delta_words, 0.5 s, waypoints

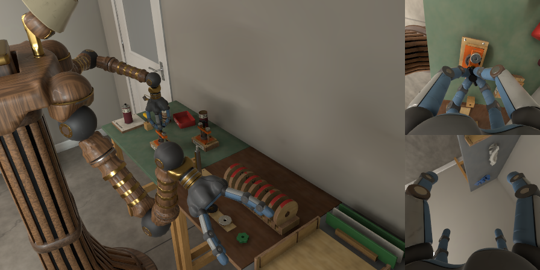R 55 700 671, 66 57 -49, 55 -81 -21, 195, tips 0 -110 179, 109 0 179, 0 109 179, -109 0 179. L -316 974 1786, -1 100 1, -2 -1 100, 14, tips 0 17 179, 16 -4 178, -4 -17 178, -18 5 178. Base. Camera 1131, -4 51 86, 100 7 0

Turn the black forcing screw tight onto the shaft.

R right 0i500500500m500500500r500500500 L up 2 cw 8 close 13t499484490i482515489m508518489r519485488 B500500500
